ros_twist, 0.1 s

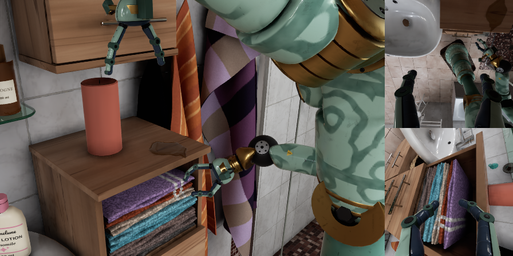R 338 32 191, 59 66 -47, 49 17 86, 26, tips 0 -19 96, 0 18 97. L 307 185 482, 0 0 -100, 0 -100 0, 83, tips 0 50 96, 0 -49 97. Camera -135 513 592, 65 -66 -37, -71 -70 1

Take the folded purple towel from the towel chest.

right_twist: {linear: {x: 0.045, y: 0.076, z: -0.096}, angular: {x: 0.50, y: -0.12, z: -0.42}}
right_gripper: {position: 0.026}
right_thumb: {thumb_x: 0.000, thumb_y: 0.000, thumb_z: 0.000}
right_index: {index_x: 0.000, index_y: 0.000, index_z: 0.000}
left_twist: {linear: {x: 0.000, y: 0.000, z: 0.000}, angular: {x: 0.00, y: 0.00, z: 0.00}}
left_gripper: {position: 0.083}
left_thumb: {thumb_x: 0.000, thumb_y: 0.000, thumb_z: 0.000}
left_index: {index_x: 0.000, index_y: 0.000, index_z: 0.000}
